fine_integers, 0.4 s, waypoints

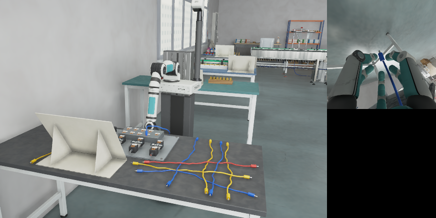R 586 204 624, 10 60 -79, 22 76 61, 41, tips 0 -29 147, 27 -9 147, 17 23 147, -17 23 147, -27 -9 147. Base. Camera 2197 889 1499, -87 -39 -29, -41 91 1
58631,20433,62385,3721,29262,10020,4073,0,-2877,14701,2719,-858,14693,1666,2268,14690,-1655,2281,14716,-2732,-907,14685,0,0,0

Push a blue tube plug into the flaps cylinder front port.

59053,23243,58754,3847,29682,9335,4033,0,-2875,14705,2714,-848,14697,1661,2259,14694,-1657,2269,14720,-2759,-923,14697,-4,-1,0
